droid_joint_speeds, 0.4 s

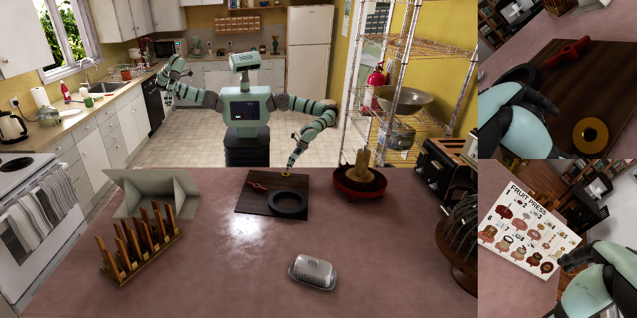R joints 131 100 -81 112 -125 122 -168, 366 -349 421, 0 0 -100, 96 -29 0, 81, tips 13 -10 103, 18 89 104, 3 90 105. L joints 42 79 -42 110 103 -55 29, 453 266 71, -12 -22 -97, -89 45 1, 39, tips 13 -3 105, 13 -75 106, 5 -36 62. Torso joints 280. Base. Camera 1778 148 879, -86 -10 -50, -9 99 -5

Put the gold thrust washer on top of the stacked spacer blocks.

[0.00, 0.00, 0.00, 0.00, 0.00, 0.00, 0.00, 0.00, 0.000, 0.000, 0.000, 0.000, 0.000, 0.000, 0.000, 0.000, 0.000, -0.09, -0.19, -0.09, -0.01, -0.35, 0.14, 0.08, 0.56, 0.000, -0.004, -0.001, 0.000, 0.004, 0.000, 0.000, 0.000, 0.000, 0.000, 0.000, 0.000, 0.000]
